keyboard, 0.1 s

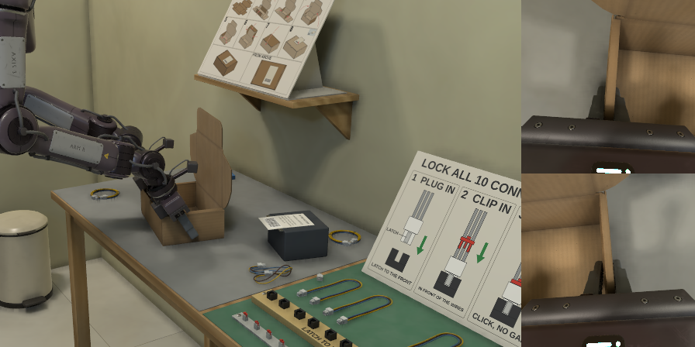R -153 623 1488, 47 86 18, 37 0 -93, 15. L -237 628 1699, 45 87 18, 37 0 -93, 9. Base. Camera 1452, 1 30 95, 100 -3 0

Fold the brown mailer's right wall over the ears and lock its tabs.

R> x8 L> x9
